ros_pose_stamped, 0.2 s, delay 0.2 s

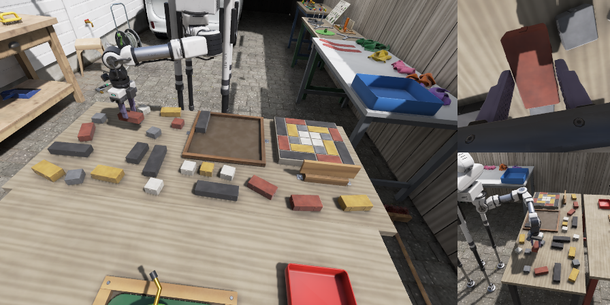R 731 -197 893, 0 0 -100, -99 15 0, 49. Base. Camera 1476 270 1405, -74 -3 -68, -9 99 6
pose: {position: {x: 0.7307, y: -0.1967, z: 0.8935}, orientation: {x: 0.652, y: -0.758, z: 0.002, w: 0.001}}
gripper: {position: 0.0488}
base: {forward: 0.0000, left: 0.0000, turn_left: 0.000}

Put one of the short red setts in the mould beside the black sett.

pose: {position: {x: 0.6944, y: -0.1004, z: 0.9069}, orientation: {x: 0.666, y: -0.746, z: 0.000, w: 0.003}}
gripper: {position: 0.0388}
